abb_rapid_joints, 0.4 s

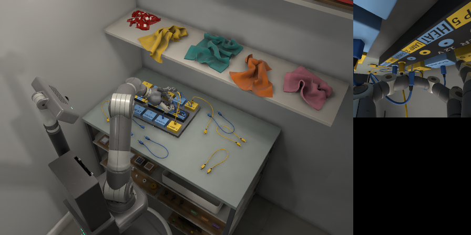R joints -35 26 11 100 -87 76 9, 633 248 82, 64 -46 -61, 61 79 5, 4, tips 0 -16 156, 30 95 176, 0 11 159, -30 99 175. Torso joints 532. Base. Camera -233 -691 1381, 46 48 -74, 73 -69 0
MoveAbsJ [-35.2,25.9,10.5,100.3,-87.4,76.2,8.7], vmax, fine, tool0;
g_MoveTo 4.5;
Set_thumb [0.0,-16.4,156.5];
Set_index [30.3,95.1,176.4];
Set_middle [0.0,11.4,159.4];
Set_ring [-30.3,98.6,175.2];
Set_torso [532.4];
Set_base [0.0,0.0,0.0];

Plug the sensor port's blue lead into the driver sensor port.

MoveAbsJ [-35.5,26.7,10.0,100.4,-88.6,76.3,9.8], vmax, fine, tool0;
g_MoveTo 0.0;
Set_thumb [0.0,-4.0,149.6];
Set_index [30.3,95.0,176.5];
Set_middle [0.0,-9.7,146.3];
Set_ring [-30.3,98.5,175.3];
